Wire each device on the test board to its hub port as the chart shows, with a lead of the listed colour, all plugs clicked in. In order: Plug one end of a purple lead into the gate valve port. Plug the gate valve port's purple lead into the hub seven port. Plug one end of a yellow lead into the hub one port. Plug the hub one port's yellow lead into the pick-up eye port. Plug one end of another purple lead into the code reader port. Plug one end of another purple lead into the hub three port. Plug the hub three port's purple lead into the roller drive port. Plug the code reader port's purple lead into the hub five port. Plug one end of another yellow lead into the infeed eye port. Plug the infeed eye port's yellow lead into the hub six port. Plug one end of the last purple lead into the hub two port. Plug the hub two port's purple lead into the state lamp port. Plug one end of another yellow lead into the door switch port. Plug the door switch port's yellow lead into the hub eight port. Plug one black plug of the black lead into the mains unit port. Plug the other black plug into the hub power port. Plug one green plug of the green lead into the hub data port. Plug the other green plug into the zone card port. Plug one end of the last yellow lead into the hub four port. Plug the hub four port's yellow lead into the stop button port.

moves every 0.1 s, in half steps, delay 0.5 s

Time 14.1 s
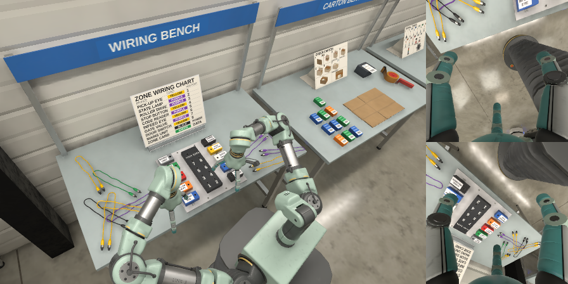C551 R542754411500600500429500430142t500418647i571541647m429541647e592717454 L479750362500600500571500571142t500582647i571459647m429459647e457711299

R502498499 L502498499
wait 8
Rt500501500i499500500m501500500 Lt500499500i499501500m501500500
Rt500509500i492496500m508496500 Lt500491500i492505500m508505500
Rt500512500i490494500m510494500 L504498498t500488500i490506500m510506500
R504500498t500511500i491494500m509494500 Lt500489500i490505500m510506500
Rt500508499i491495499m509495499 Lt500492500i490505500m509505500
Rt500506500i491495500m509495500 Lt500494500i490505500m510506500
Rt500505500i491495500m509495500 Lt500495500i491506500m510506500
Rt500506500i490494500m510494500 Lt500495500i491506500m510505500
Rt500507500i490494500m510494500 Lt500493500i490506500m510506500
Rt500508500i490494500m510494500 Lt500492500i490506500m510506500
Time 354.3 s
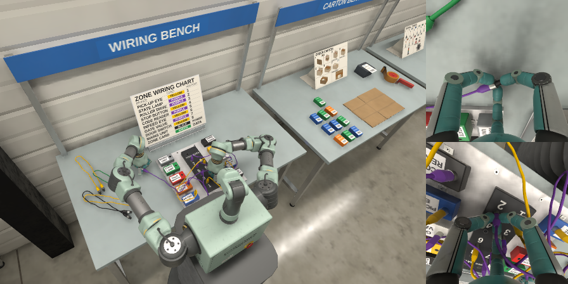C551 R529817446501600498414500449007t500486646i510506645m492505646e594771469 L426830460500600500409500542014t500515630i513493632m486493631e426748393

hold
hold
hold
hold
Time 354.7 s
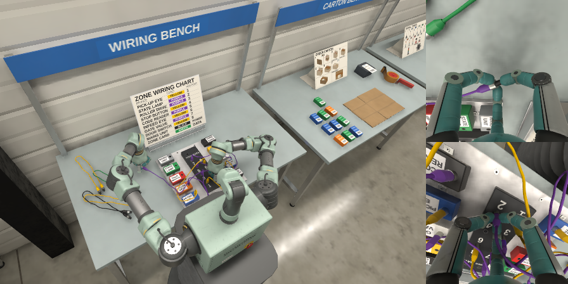C551 R529817446501600498414500449007t500486646i510506645m492505646e594771469 L426826460500600500409500542014t500515630i513493632m486493631e425745393

L502498499
Li487505490m513505491
hold
L502498499
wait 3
R501512497
R501510497
R501504497 Lm514504490
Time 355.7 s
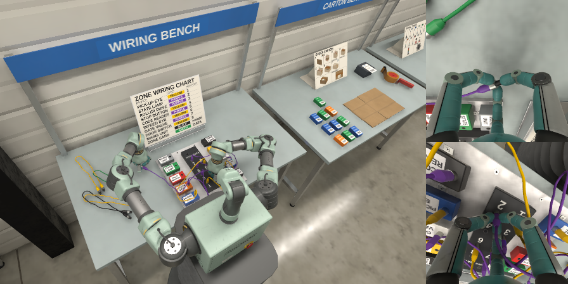C551 R529817446501600498414500449007t500486646i510506645m492505646e594771469 L426825460500600500409500542014t500514630i513493631m486493631e426745393

R501498497
R501494497
R501492497
R501492497
hold
R501492497
hold
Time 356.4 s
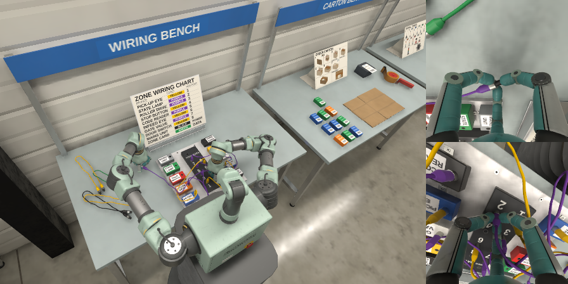C551 R529817446502600497414500449008t500486646i510506645m492505646e594771469 L426826461500600500409500542014t500514630i513493631m486493631e426745393

hold
Rt500515492i482489488m518489487 L503490492503496497500
Rt500507496i492495495m508496494 L505478485505488491500t500495498i486505490m514504490
Rt500497499i503502499m495503499 L509446470510468478500
Rt500493500i508504500m491505500 L516416454514446466500
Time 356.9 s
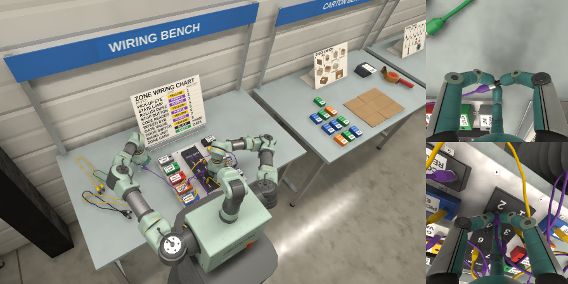C551 R530817446502600497414500449008t500486646i510506646m491505646e594771469 L426826461500600500409500542014t500514630i513493631m486493631e425745393

Rt500493501i508504501m490505501 L523392434516428450500
Rt500495501 L530384416514416440500e398472363
Ri502501501m497502501 L541398394510412431500e397494339
R498494496 L550416380504412427500
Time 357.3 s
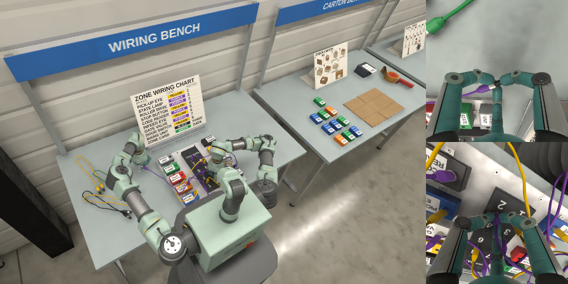C551 R530817446502600497414500449009t500486646i511507646m491506646e594771469 L427824460502600501408501539014t500514631i513493631m486493631e422743390

R501482497t500501500m501500500 L555438371499420425500
R501468497 L553452378495430431500
R501452497 L543468404494448444500
R501438497 L530480436495466463500
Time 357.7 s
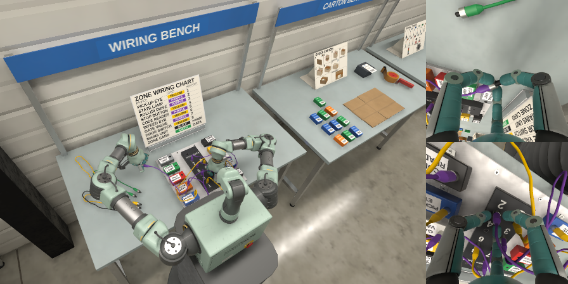C551 R530816446501600497414500449027t500479647i518511646m481511646e594771469 L431809451523596514403523505014t500514631i513493631m486493631e407738370

R500422500 L517490467
R500410500500498500500 L509494485498494490500t500496498i485504489m515504490
R489408500497484503500
R472414496496466510500t500496500i503502500m497502500
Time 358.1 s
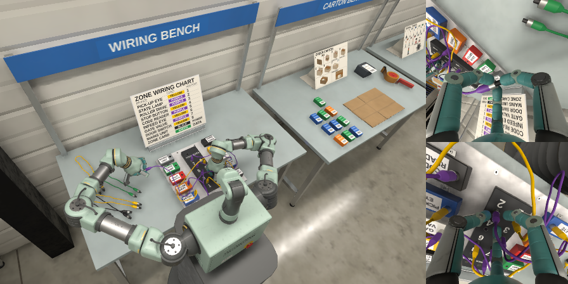C551 R529814445501600497414500449026t500479647i518511647m482511647e594770469 L438800436545585528420553471014t500514631i513493631m486493631e398742350

R449432493491438519500
R427448491491414530500
R412462491491394536500
R403468490496386543500t500499500m499500500 Lm515504489
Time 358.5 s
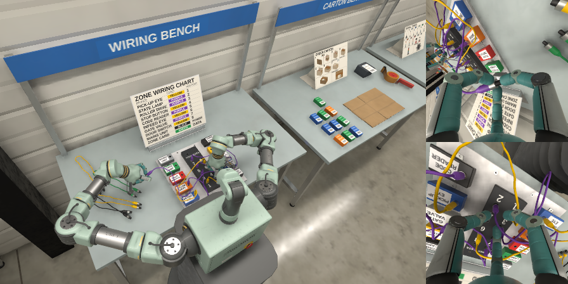C551 R529804445501600497414500449026t500479647i518511647m482511647e592763471 L442797428553577534435564459014t500514631i513493631m486493631e395745339

R398470490500382548500
R398470490504382552500
R398470490510382556500
R398470490516384558500
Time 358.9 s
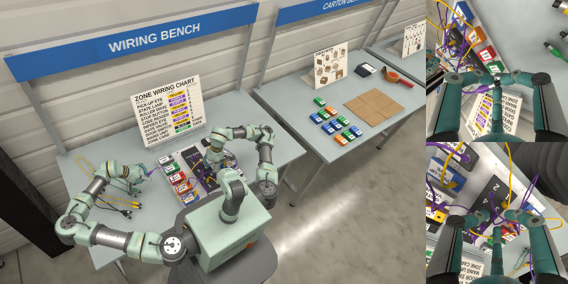C551 R521792445493599492435490424033t500476647i521512647m479512647e586757472 L442797428554577534435564459014t500514631i513493631m486493631e395745339

R398472490522386562500
R398472488524390564500
R398472488530392568500 Lt500496499
R398472488535396570500
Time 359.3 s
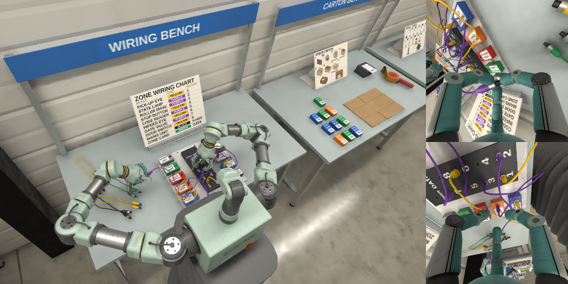C551 R505788443477596482495480402034t500475647i521512647m478512647e580757473 L442797428554577534435564459014t500514631i513493631m486493631e395745339

R398472490539400573500
R398472490544404575500e446534490 Lt500496498
R398474490547406578500 Lm516504489
R400478489553410580500
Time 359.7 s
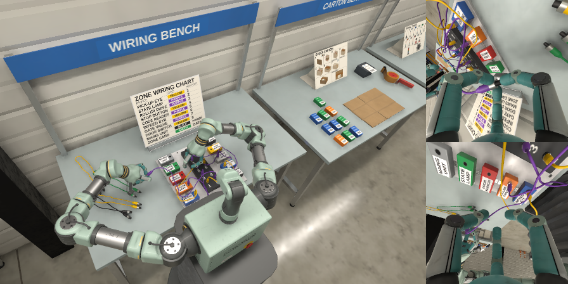C551 R491784442463589474550495413034t500475647i521513647m478512647e575759473 L442797428554577534435564459014t500514631i513493631m486493631e395745339

R404490483555416581500
R414500480554424579500
R432512476547440567500 Li484504488
R452516479537456552500
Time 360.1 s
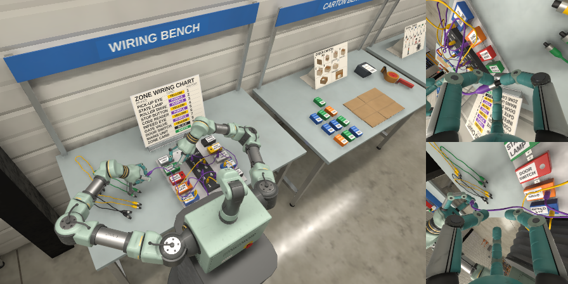C551 R474780440449578465582533453034t500475647i521513647m478512647e568762472 L442797428554577534435564459014t500515632i513493631m486493631e395745339

R474512485525474533500
Li485504489
hold
hold
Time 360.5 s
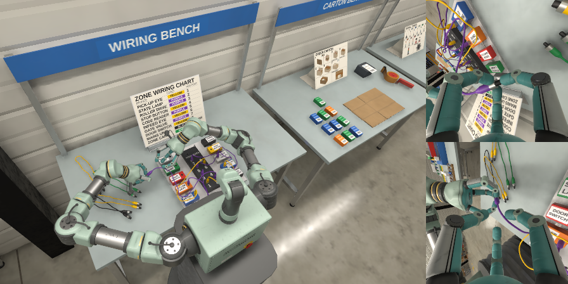C551 R459777437437565457570571505034t500475647i521513647m478512647e560768470 L442797428554577534435564459014t500515631i513493631m486493631e395745339

hold
hold
hold
hold
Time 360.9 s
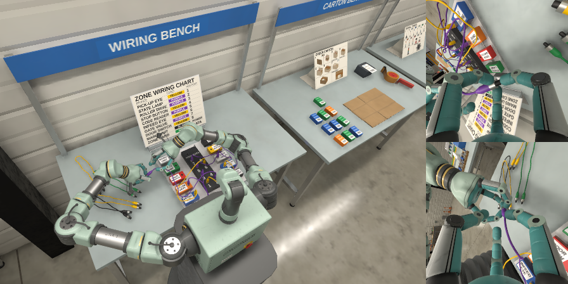C551 R452779435431557454548582530034t500475647i521513647m478512647e557773468 L442797428554577534435564459014t500515631i513493631m486493631e395745339

L504498500
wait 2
R501502497
R498506494
R488518488503502497500
R482530482504502494500 Li484504488
R478538479506504493500
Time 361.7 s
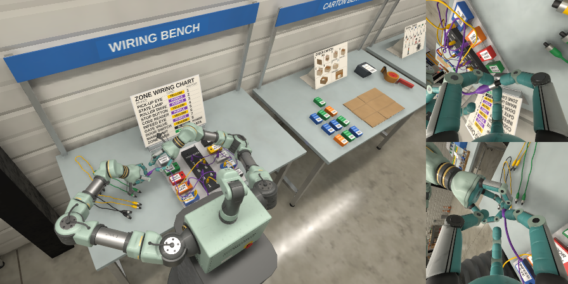C551 R452779435431556454548583530034t500475647i521513647m478512647e557774468 L442798428554577534435564459014t500515631i513493631m486493631e395745339

R479542481506502493500 Lm516503489
R485540485 Li485504489
R489536489 Lt500497498
R495526493
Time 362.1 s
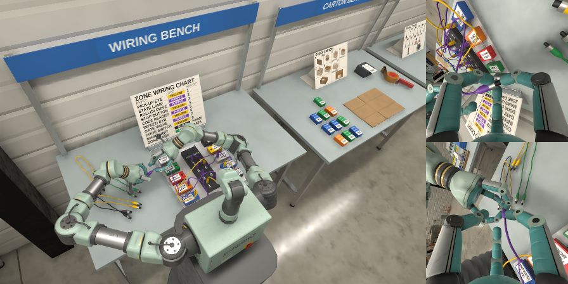C551 R451781434431557455548582530034t500475647i521513647m478512647e556774467 L442798428554577534435564459014t500515631i513493631m486493631e395745339

R498516496
R501508497
hold
Lt500497499
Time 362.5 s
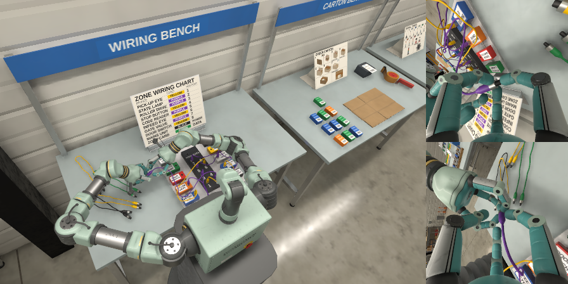C551 R448787431433560457551580532034t500475647i521513647m478512647e553775466 L442798428554577534435564459014t500514631i513493631m486492631e395745339

Rt500504500i496498500m504498500 Li484504488
Rt500505500i496497500
Rt500505500i496497500m505497500
Rt500505500i495497500m505497500 Li485504489
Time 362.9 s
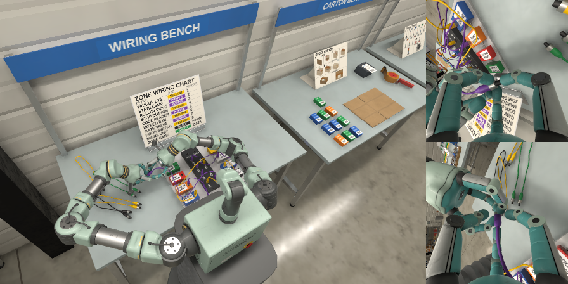C551 R447791431433561457551579532034t500475647i521513647m478512647e552777465 L442798428554577534435564459014t500514631i513493631m487492631e395745339

Rt500505500i495497500m505497500
Rt500505500i495497500m505497500
Rt500505500i495497500m505497500 Li484504488
Rt500505500i495497500m505497500
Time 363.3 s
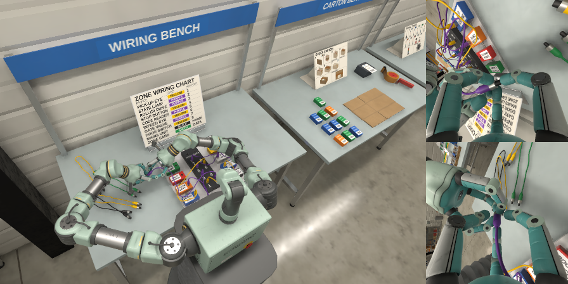C551 R446791431433561457552579532028t500478647i519511647m481511647e552777465 L442798428554577534435564459014t500515631i513493631m486492631e395745339

Rt500505500i497498500m501499500 Li484504489
Rt500504498i494497497m506497497
Rt500510494i486492491m514492491
Rt500516490i479488485m522487485
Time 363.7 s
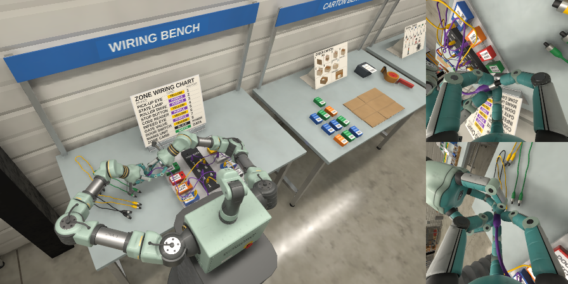C551 R446791431433561457552579532014t500485647i513507647m487508647e552777465 L442798428554577534435564459014t500515631i513493631m487492631e395745339

Rt500516490i479488484m522487484 Li484503489
Ri479488485
Rm521488485
Rm521488486
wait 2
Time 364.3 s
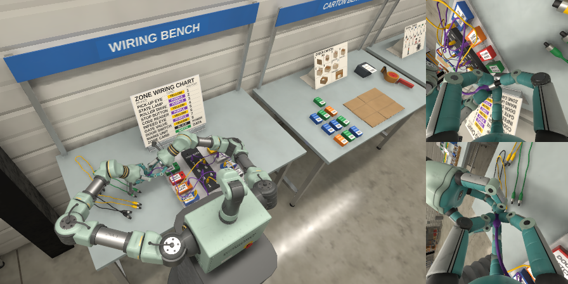C551 R446791431433561457552579532008t500488646i510506646m489506646e552777465 L442797428554577534435564459014t500514631i513493631m487492631e395745339

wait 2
Lt500499499i491502495m508502495
Lt500501500i499500500m501500500
Lt500502500i501499500m499499500
Lt500503500i502499500m498499500
Lt500504500i503498500m497498500
Lt500505500i505497500m495497500
Lt500505501
Lm497498501
Li502499501
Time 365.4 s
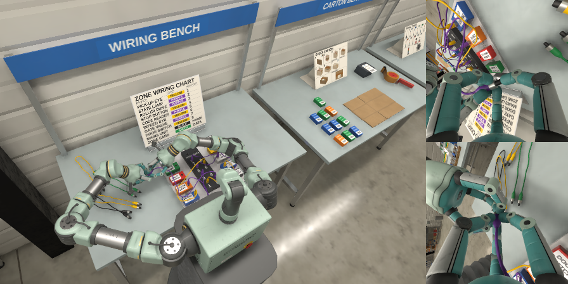C551 R446791431433561457552579532008t500488646i510506646m489506646e552777465 L442797428554577534435564459017t500516632i514492632m485491632e395745339

hold
hold
hold
hold
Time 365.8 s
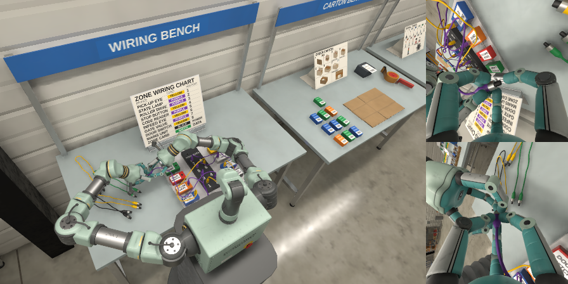C551 R446791431433561457551579532008t500488646i510506646m489506646e552777465 L442798428555577534435564459028t500522632i519489632m481489632e395745339

hold
L500496496
L494494492
R510492502499502498500 L485492485502504504500
R516486506 L475492476506510510500
R526480515492510490500 L472500468512528523500t500508500i507496500m493496500
R533478523482524477500 L479514461519550540500t500512505i514492509m486492509
R536480530468542459500 L492528460524574553500t500518512i514492512m486492512
R537486537457562442500 L503536460526590563500t500515513i512493511m488494511
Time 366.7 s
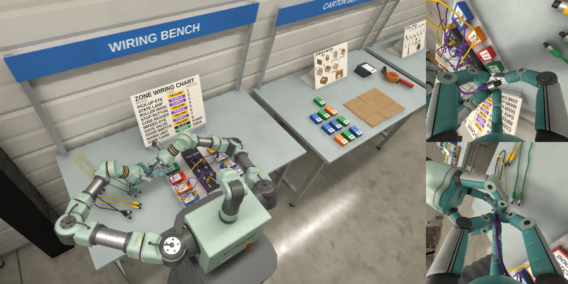C551 R447791431433561457552579532008t500488646i510506646m489506646e552777465 L442797427554577534435564459030t500523633i520489633m480488633e395745338

R535492537450576432500 L507542460524600564500i507496506m493496506e506468526
R533496538449586428500 L509542459522606562500m496498503e509470537
R531498537449592428500 L509544459516610560500i502499501e511466541
R531498537453598429500 L509544459511612558500
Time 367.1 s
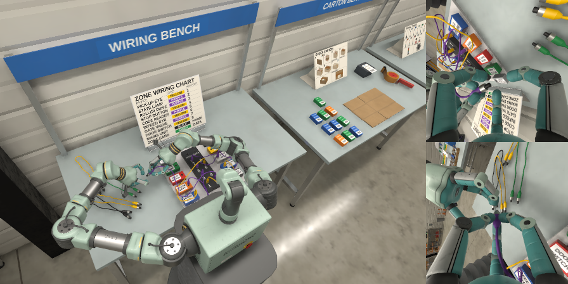C551 R450789433434563459559577525008t500488646i510506646m489506646e555774467 L438798422550581531422557474050t500532636i529483638m471483638e394743335

R530498535456602431500 L510546461505616554500
R531500537462606434500e471464499 L509548464500616552500
R531498537465608437500e473464498 L509546468495612545500
R531500537468612439500 L507542471492600538500
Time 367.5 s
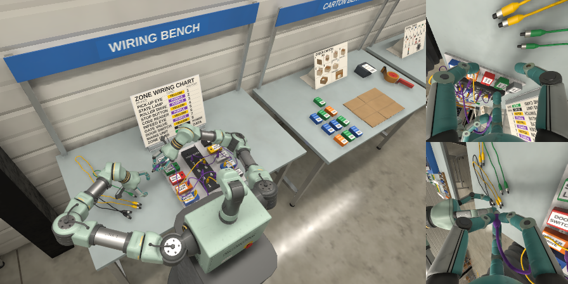C551 R455788439444575465582553479008t500488646i510506646m489506646e554767468 L438805416534592520408528526073t500544647i539478646m461478646e395739339

R531498537474614443500 L508532477491578530500
R531498537480616446500 L506520484492552518500
R531498537485618448500 L505508491496528510500
R531500537490620450500
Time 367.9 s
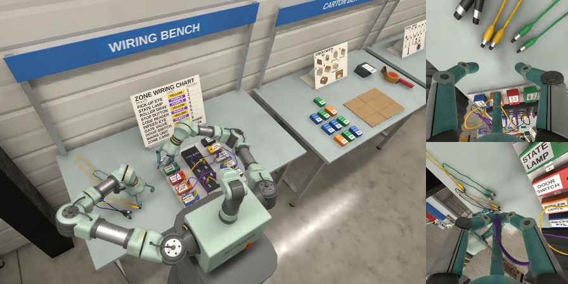C551 R459789444455585472574518435008t500488646i510506646m489506646e552762469 L438812411517598510430505571073t500544647i539478646m461478647e397735345

R530500535494622455500
R530500535499624457500
R530504535504620464500
R528512536506610467500
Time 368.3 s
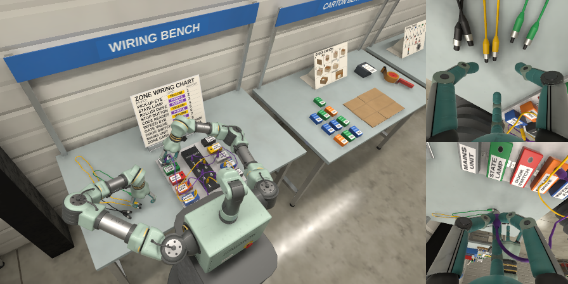C551 R464790452471594482517487402008t500488646i510506646m489506646e547755468 L439819407501600501471500596073t500544647i539478646m461478647e400732354

R526528532507588475500
R525548529506560484500 L502498499
R522566521505532491500
R518578516503514497500
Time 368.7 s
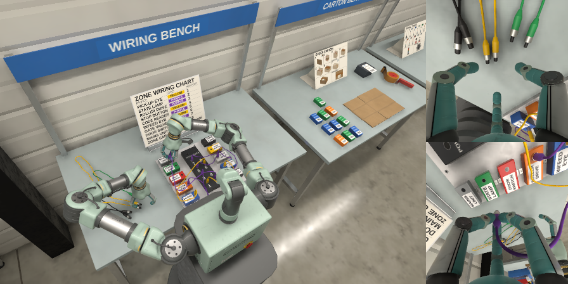C551 R468790457485599491459486410008t500488646i510506646m489506646e545751468 L438819406500600500474500597073t500544647i539478646m461478647e400732354

R514572512
R509558505
R505538502
R502520499
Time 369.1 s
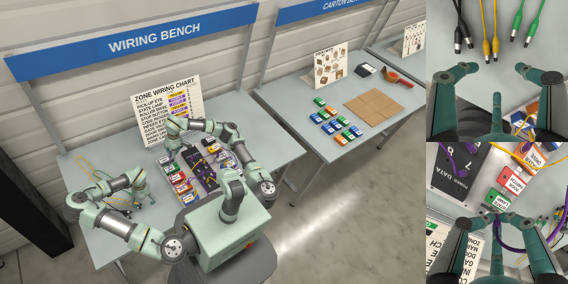C551 R472794462498600499419498442008t500488646i510506646m489506646e542750467 L438819406500600500474500597073t500544647i539478646m461478647e400732354

R502508499
hold
hold
hold
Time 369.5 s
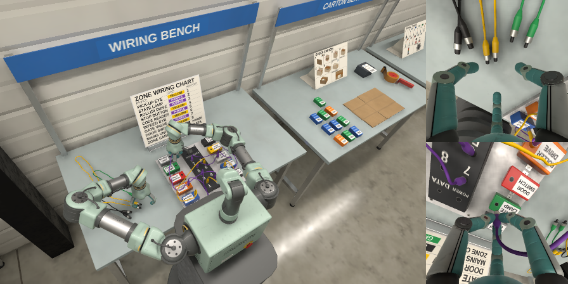C551 R474806465500600500415500447008t500488646i510506646m489506646e544758467 L438819407500600500474500596073t500544647i539478646m461478647e400732354

hold
hold
L503500501
R504500498 L501504508
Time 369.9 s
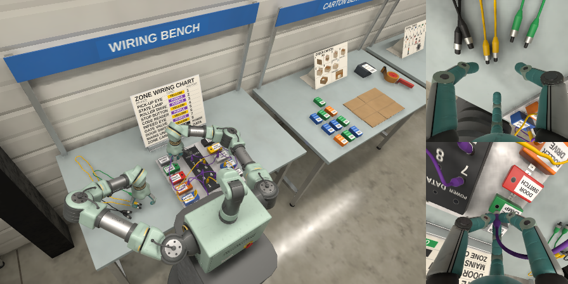C551 R474808465500600500415500447008t500488646i510506646m489506646e544759467 L438819406500600500474500596073t500544647i539478646m461478647e400732354

R503506497501500502500 L499514524
R505514496 L497524540
R505520496502500504500 L497534545
R506522498502500504500 L497542540
R506522498 L498542527
R506522498502500504500 L501540513
R503522497 L501532502
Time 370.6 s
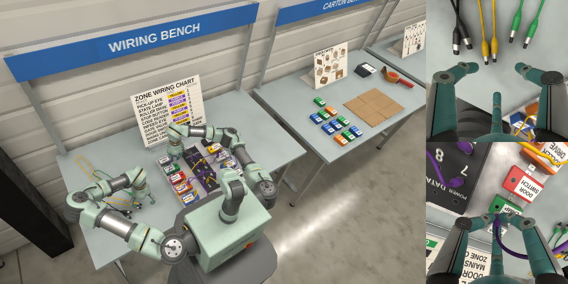C551 R474809465499600500415500447008t500488646i510506646m489506646e545760467 L438820408500600500474500596073t500544647i539478646m461478647e401733356

R503522497 L497522493
R502522499 L493512483
R502522499 L487508475
R502524499 L482504466e489498472
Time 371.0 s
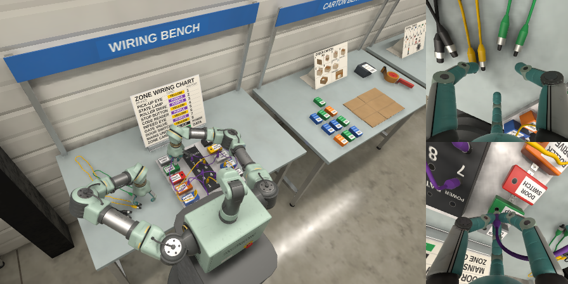C551 R475812465498600501415499447008t500488646i510506646m489506646e546763467 L437826414500600500474500596073t500544647i539478646m461478647e402737361

R504524498t500515493i480488486 L478500464
L478498464
R504520498 L481498469
hold
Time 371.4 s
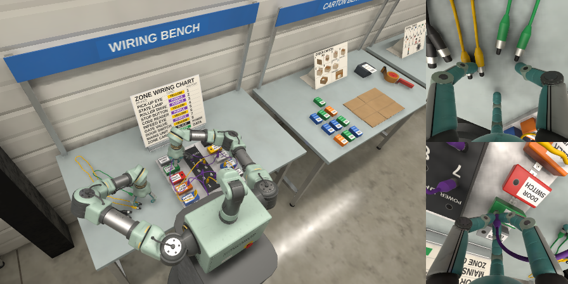C551 R475815465497600502415498447008t500488646i510506646m489506646e547765467 L437830414500600500474500596074t500544647i540477646m461478647e402739361

L493496494
L500496504
L502498510
L504498509
